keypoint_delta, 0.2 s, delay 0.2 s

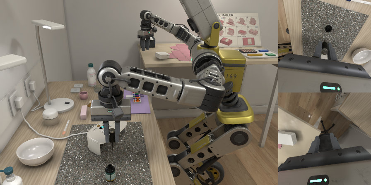R 42 396 1559, 0 100 0, -62 0 -78, 35. L -81 431 611, -1 100 1, -100 -1 -8, 18. Base. Camera 1314, 0 42 91, 100 0 0

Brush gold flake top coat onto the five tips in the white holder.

R500499500500501500500501500 L491514465521500497485499495 B500500500
